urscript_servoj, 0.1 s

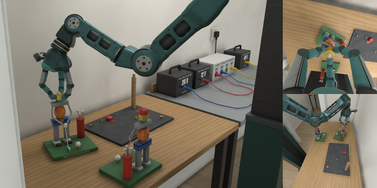R joints -25 36 83 27 -88 142, 534 268 197, -1 0 -100, -35 -94 0, 24, tips 0 -21 151, 16 9 151, -18 11 152. Torso joints 753. Camera -383 936 606, 60 -73 -34, -77 -64 2
servoj([-0.4374, 0.6316, 1.4426, 0.4718, -1.5445, 2.4859])
rq_move(213)
set_thumb([0.000, -0.021, 0.151])
set_index([0.016, 0.009, 0.151])
set_middle([-0.018, 0.011, 0.152])
set_torso([0.753])

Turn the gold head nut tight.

servoj([-0.4929, 0.5900, 1.5250, 0.1952, -1.4443, 2.8943])
rq_move(238)
set_thumb([0.000, -0.016, 0.149])
set_index([0.010, 0.005, 0.148])
set_middle([-0.012, 0.007, 0.149])
